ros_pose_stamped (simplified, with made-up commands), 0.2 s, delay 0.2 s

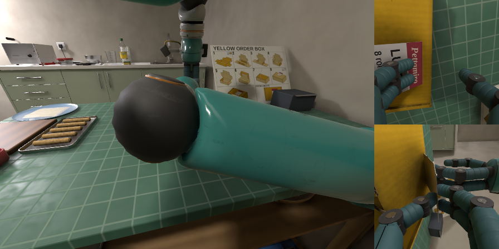R 535 -12 122, 97 -16 -20, 20 0 98, 0, tips 0 -6 145, 12 7 147, -12 7 146. L 651 -11 118, 19 1 -98, 98 -1 19, 59, tips 0 39 145, 12 -38 146, -12 -38 147. Base. Head 0 26. Camera 195 0 219, 90 0 -43, 0 -100 0
right_pose: {position: {x: 0.5349, y: -0.0118, z: 0.1219}, orientation: {x: 0.581, y: 0.513, z: 0.401, w: 0.488}}
right_gripper: {position: 0.0000}
right_thumb: {thumb_x: 0.0000, thumb_y: -0.0058, thumb_z: 0.1448}
right_index: {index_x: 0.0115, index_y: 0.0066, index_z: 0.1466}
right_middle: {middle_x: -0.0115, middle_y: 0.0070, middle_z: 0.1461}
left_pose: {position: {x: 0.6506, y: -0.0110, z: 0.1179}, orientation: {x: 0.706, y: 0.701, z: 0.072, w: 0.065}}
left_gripper: {position: 0.0591}
left_thumb: {thumb_x: 0.0000, thumb_y: 0.0386, thumb_z: 0.1453}
left_index: {index_x: 0.0115, index_y: -0.0376, index_z: 0.1462}
left_middle: {middle_x: -0.0115, middle_y: -0.0375, middle_z: 0.1466}
base: {forward: 0.0000, left: 0.0000, turn_left: 0.000}
head: {pan: 0.000, tilt: 0.449}

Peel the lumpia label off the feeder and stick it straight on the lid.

right_pose: {position: {x: 0.5367, y: -0.0122, z: 0.1135}, orientation: {x: 0.581, y: 0.513, z: 0.402, w: 0.487}}
right_thumb: {thumb_x: 0.0000, thumb_y: 0.0052, thumb_z: 0.1392}
right_index: {index_x: 0.0115, index_y: -0.0027, index_z: 0.1424}
right_middle: {middle_x: -0.0115, middle_y: -0.0015, middle_z: 0.1424}
left_pose: {position: {x: 0.6509, y: -0.0114, z: 0.0973}, orientation: {x: 0.706, y: 0.702, z: 0.073, w: 0.066}}
left_gripper: {position: 0.0597}
left_thumb: {thumb_x: 0.0000, thumb_y: 0.0389, thumb_z: 0.1454}
left_index: {index_x: 0.0115, index_y: -0.0379, index_z: 0.1462}
left_middle: {middle_x: -0.0115, middle_y: -0.0377, middle_z: 0.1466}
base: {forward: 0.0001, left: 0.0000, turn_left: 0.000}
head: {pan: 0.002, tilt: 0.448}
